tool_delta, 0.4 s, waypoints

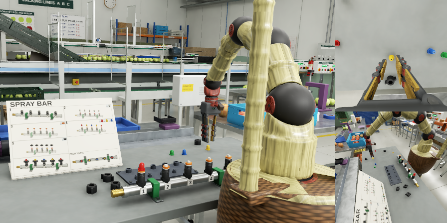R 222 423 1645, 0 100 0, -87 0 -49, 30. Base. Camera 1337, 1 18 98, 100 -4 0

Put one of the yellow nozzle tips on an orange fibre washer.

R500502524 B500500500
